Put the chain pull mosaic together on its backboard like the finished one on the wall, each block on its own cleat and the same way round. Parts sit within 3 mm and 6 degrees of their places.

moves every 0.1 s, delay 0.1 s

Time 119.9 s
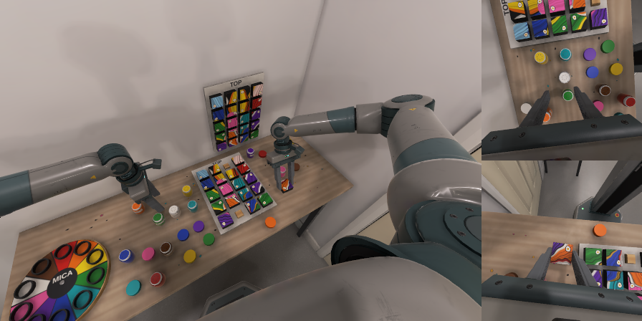C550 R543674360514593466406501465049e603574349 L419662335509599505548500412062e356576271

R444499469499548501500
R445499470499547501500
R447499471499546501500e499508498
R449499472500544501500
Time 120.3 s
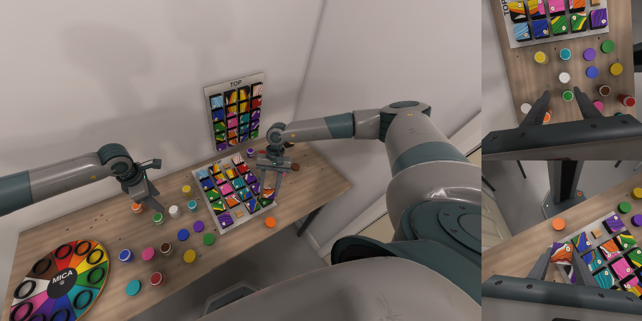C550 R524674349492593464402500522049e603577348 L419662335509599505548500412062e355576271

R451499472500543500500
R454500473500540500500
R457501476500537501500
R464506480500530501500
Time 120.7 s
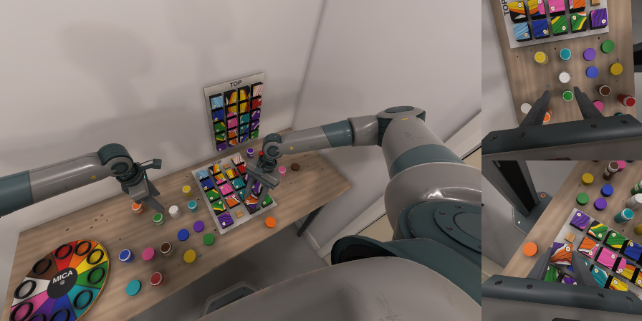C550 R507674340476593473426500567049e602581348 L419662335509599505548500412062e356576271

R472510484499524501500
R483512490500515501500
R492510494500508500500
R498506498
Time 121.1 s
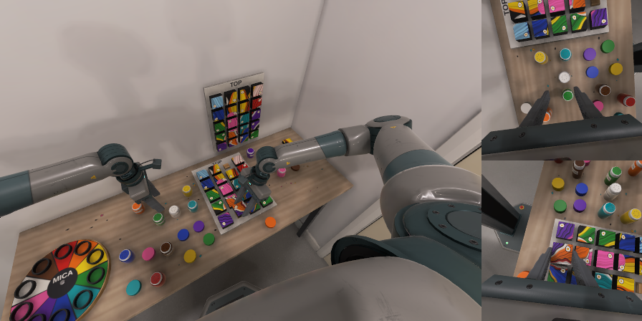C550 R497677335468593481450500586049e599588347 L419662335509599505548500412062e356576271

hold
hold
hold
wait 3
R500500499
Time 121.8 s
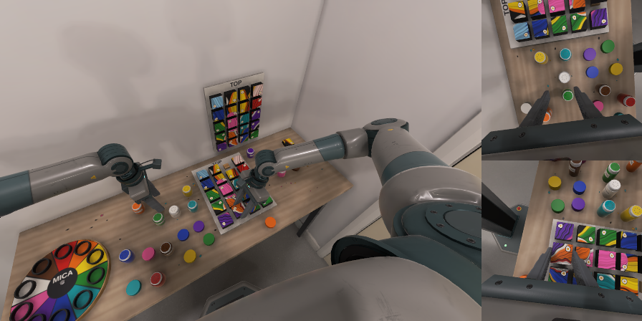C550 R496679334467593482452500588049e599589347 L419662335509599505548500412062e356576271

hold
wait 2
R501506499
R501512499e497504500
R501515499e496505500
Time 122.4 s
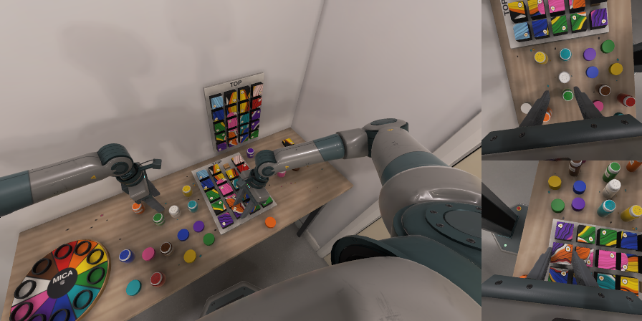C550 R496679334467593482452500588049e599590347 L419662335509599505548500412062e356576271

R500514499e496505500
R500510498
R500507499500500500510
R500503499500500500504
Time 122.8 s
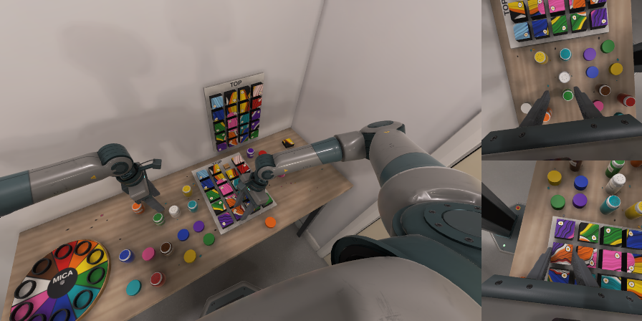C550 R496685334467593482452500588049e598591346 L419662335509599505548500412062e356576271

R500499500
R500492500
R500484500
R502473501
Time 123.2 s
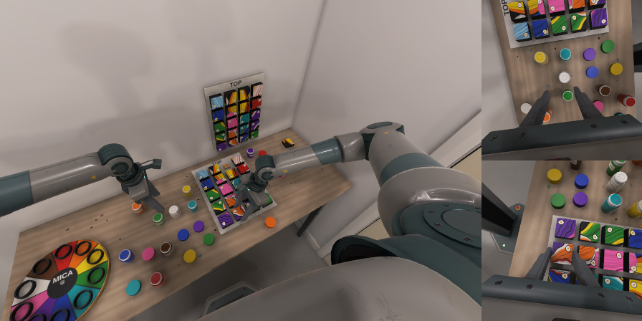C550 R496685334467593482452500588053e598592346 L419662335509599505548500412062e356576271

R505467505501500499509
R513472518502501496500e506479506
R522482533503502494500e507478505
R531493548505502491500e505479505
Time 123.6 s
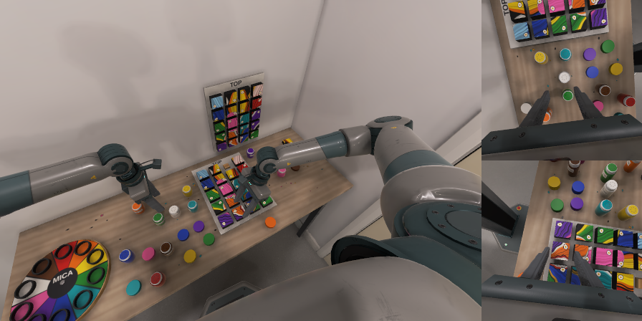C550 R498675337468593483452500588062e600586347 L419662335509599505548500412062e356576272

R538497558506502489500
R541499563506502488500
R543499564506502487500
R543499564506503487500
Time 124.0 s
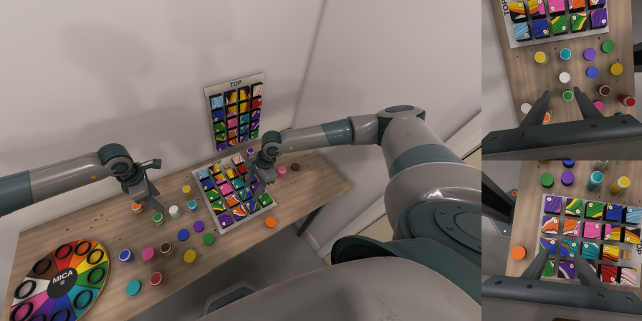C550 R509674356479597489454500589062e603579348 L419662335509599505548500412062e356576271

R543499565507503487500e494487507
R543499565507503487500
R543498566507502487500
R543499566506502487500
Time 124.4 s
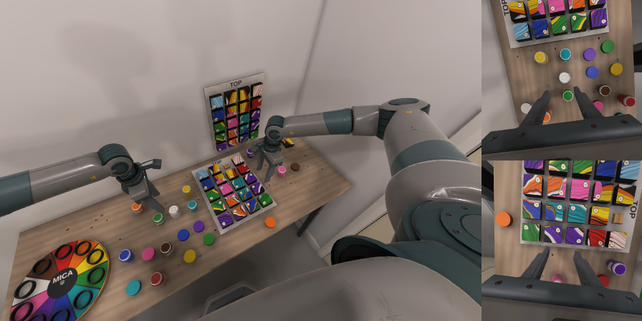C550 R524674378493600497457500590062e602575350 L419662335509599505548500412062e356576271

R542499565506502487500
R542499565506503487500
R542498565507503487500e474498513
R542498565507502487500e470499514
